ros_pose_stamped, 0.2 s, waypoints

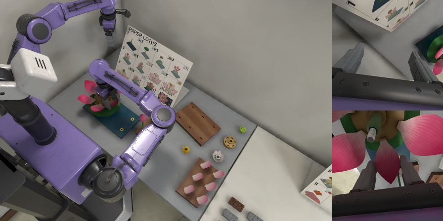R 373 59 151, 0 -18 -98, 100 -4 0, 51. L 620 276 258, 0 0 -100, -80 -59 0, 94. Base. Camera -4 -458 1085, 46 26 -85, 59 -80 7
right_pose: {position: {x: 0.3732, y: 0.0588, z: 0.1507}, orientation: {x: 0.717, y: 0.691, z: -0.065, w: 0.065}}
right_gripper: {position: 0.0508}
left_pose: {position: {x: 0.6196, y: 0.2761, z: 0.2581}, orientation: {x: 0.893, y: -0.451, z: -0.002, w: 0.001}}
left_gripper: {position: 0.0940}
base: {forward: 0.0000, left: 0.0000, turn_left: 0.000}

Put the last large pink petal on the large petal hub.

right_pose: {position: {x: 0.3733, y: 0.0588, z: 0.1508}, orientation: {x: 0.717, y: 0.691, z: -0.070, w: 0.065}}
right_gripper: {position: 0.0658}
base: {forward: -0.0001, left: 0.0000, turn_left: 0.000}
